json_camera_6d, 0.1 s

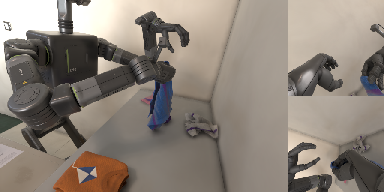R 83 -136 676, -5 -45 89, 87 41 26, 0, tips 16 43 122, 20 57 125, 4 57 124, -12 53 122, -27 54 109. L 149 -218 693, 35 94 -1, -66 26 71, 43, tips 15 -18 124, 21 -76 126, 4 -76 126, -13 -76 122, -27 -78 109. Base. Camera 1304, 9 -91 -40
{"right": {"position": [0.083, -0.136, 0.676], "rotation": [0.482, -0.793, -0.373, 0.874, 0.409, 0.260], "gripper": 0.000, "thumb": [0.016, 0.043, 0.122], "index": [0.020, 0.057, 0.125], "middle": [0.004, 0.057, 0.124], "ring": [-0.012, 0.053, 0.122], "little": [-0.027, 0.054, 0.109]}, "left": {"position": [0.149, -0.218, 0.693], "rotation": [-0.667, 0.240, -0.705, -0.658, 0.255, 0.709], "gripper": 0.043, "thumb": [0.015, -0.018, 0.124], "index": [0.021, -0.076, 0.126], "middle": [0.004, -0.076, 0.126], "ring": [-0.013, -0.076, 0.122], "little": [-0.027, -0.078, 0.109]}, "base": [0.000, 0.000, 0.000]}

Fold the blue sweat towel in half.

{"right": {"position": [0.082, -0.136, 0.672], "rotation": [0.479, -0.796, -0.370, 0.876, 0.407, 0.258], "gripper": 0.000, "thumb": [0.017, 0.059, 0.116], "index": [0.020, 0.046, 0.121], "middle": [0.005, 0.053, 0.122], "ring": [-0.012, 0.053, 0.122], "little": [-0.027, 0.055, 0.109]}, "left": {"position": [0.154, -0.223, 0.702], "rotation": [-0.667, 0.241, -0.705, -0.657, 0.255, 0.709], "gripper": 0.047, "thumb": [0.015, -0.015, 0.124], "index": [0.021, -0.078, 0.126], "middle": [0.004, -0.078, 0.126], "ring": [-0.013, -0.078, 0.122], "little": [-0.027, -0.081, 0.109]}, "base": [0.000, 0.000, 0.000]}
